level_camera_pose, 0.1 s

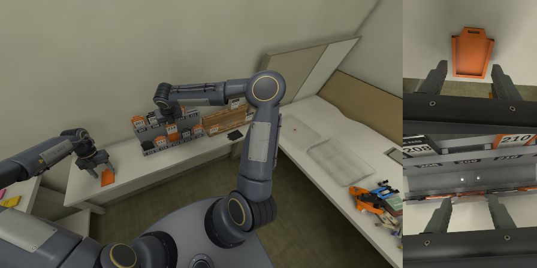R -155 492 466, -13 94 31, 92 0 39, 53. L -486 647 269, 12 95 -29, 92 0 38, 65. Base. Camera 684, 0 78 63, 100 0 0
R461623367487594531592500539053 L379662317512595471592500538065 B500500500

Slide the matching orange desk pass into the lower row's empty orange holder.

R461623367487594531592500539047
